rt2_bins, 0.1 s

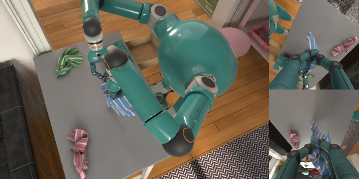R 464 3 936, 3 41 -91, -100 3 -2, 0, tips 0 -2 145, 12 1 145, -12 4 148. L 426 138 996, -2 -5 -100, 82 57 -4, 0, tips 0 3 143, 12 4 143, -12 -6 148. Base. Camera 516 537 1740, -18 -46 -87, -94 33 2

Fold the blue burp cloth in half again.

0 124 125 131 119 128 130 255 128 128 128 128 128 128 128 128 128 126 128 126 129 128 113 255 128 128 128 128 128 128 128 128 128 128 128 128
